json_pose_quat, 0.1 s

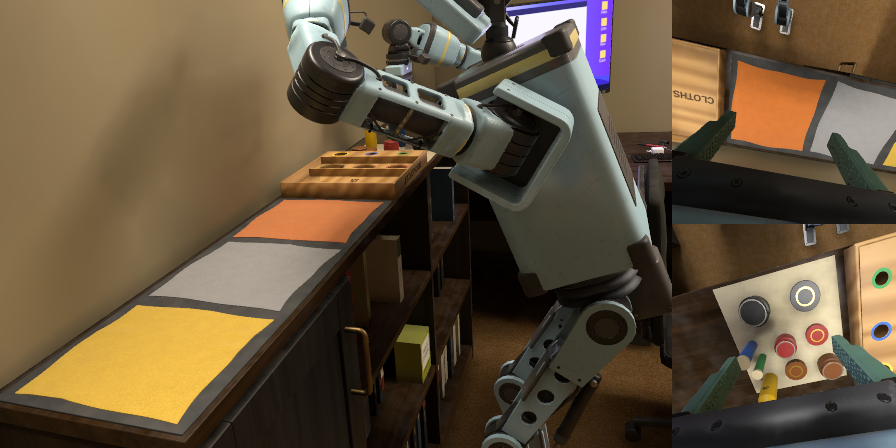R 430 -422 138, -1 0 -100, 0 100 0, 110. L 385 197 259, 0 0 -100, 0 100 0, 110. Base. Camera -106 1332 429, 39 -86 -33, -92 -37 -10
{"right": {"position": [0.430, -0.422, 0.138], "rotation": [0.003, -0.002, -1.000, 0.000], "gripper": 0.110}, "left": {"position": [0.385, 0.197, 0.259], "rotation": [0.001, -0.001, -1.000, -0.002], "gripper": 0.110}, "base": [0.000, 0.000, 0.000]}

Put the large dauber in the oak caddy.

{"right": {"position": [0.430, -0.421, 0.138]}, "left": {"position": [0.384, 0.198, 0.259]}, "base": [0.007, -0.009, 0.005]}
